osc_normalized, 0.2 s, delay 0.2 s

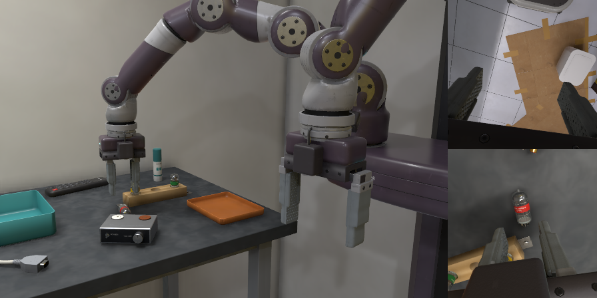R 338 -603 862, 0 -1 -100, 95 -32 1, 41. L 345 -62 939, 0 0 -100, 0 100 0, 94. Camera 812 251 1160, -66 -72 -21, -74 68 1

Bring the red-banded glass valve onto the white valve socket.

[0.003, -0.004, -0.060, 0.000, 0.000, -0.007, 0.13, 0.000, 0.000, 0.000, 0.000, 0.000, 0.000, -1.00]
